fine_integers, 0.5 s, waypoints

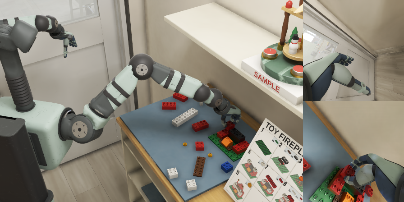R 353 -695 72, 0 -1 -100, 70 -71 0, 26, tips 13 20 104, 20 59 106, 5 59 105, -9 35 47. L 516 58 234, 0 0 -100, -100 0 0, 81, tips 13 10 103, 18 -89 104, 3 -89 105, -11 -90 102. Base. Camera -806 -761 1063, 75 25 -61, 28 -96 -5
35317,-69491,7200,28969,11948,-100,2634,1276,2020,10442,1998,5901,10555,504,5926,10498,-862,3549,4742,51575,5817,23416,-22208,22213,53,8060,1260,1028,10332,1776,-8899,10427,337,-8948,10526,-1057,-9013,10209,0,0,0

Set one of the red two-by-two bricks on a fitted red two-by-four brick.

35204,-69376,6518,28944,12127,-38,1171,1471,3810,9941,1886,4853,10316,447,4990,10204,-859,3514,4809,51582,5911,23408,-22211,22212,57,8060,1259,1028,10332,1776,-8899,10427,337,-8948,10526,-1057,-9014,10209,4,-2,3
